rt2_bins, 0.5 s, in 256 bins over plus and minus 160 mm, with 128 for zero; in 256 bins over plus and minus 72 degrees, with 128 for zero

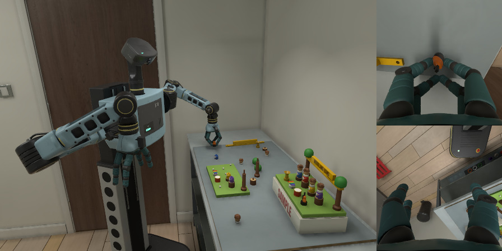R 279 -369 270, 0 0 -100, 0 100 0, 112, tips 19 -66 131, 19 66 131, -19 66 131, -19 -66 131. L 236 473 46, 0 0 -100, -80 -60 0, 15, tips 18 14 130, 19 -17 132, -19 -6 128, -19 6 128. Base. Camera 762 -957 652, -41 86 -30, 91 42 -5

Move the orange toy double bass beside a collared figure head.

0 128 128 128 128 128 128 0 128 128 128 128 128 128 128 128 128 128 128 128 204 51 146 128 128 192 254 128 124 126 128 132 126 128 132 125 128 124 125 128 128 128
